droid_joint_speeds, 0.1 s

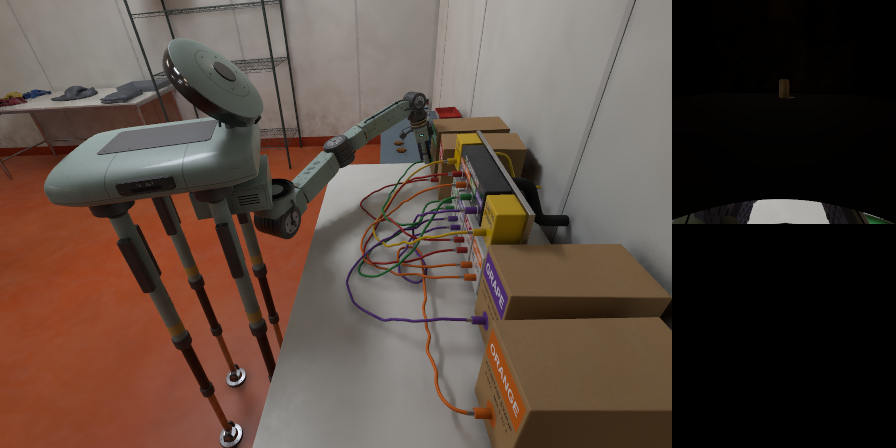R joints -51 102 76 36 -93 -96 29, 851 359 69, 23 -6 -97, -26 -96 0, 16. Torso joints 542. Base. Camera 303 -917 682, 9 82 -56, 98 -16 -8

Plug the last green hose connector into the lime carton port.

[0.01, 0.00, 0.00, -0.01, 0.00, 0.00, -0.01, 0.77, 0.000, 0.000, 0.000, 0.00]
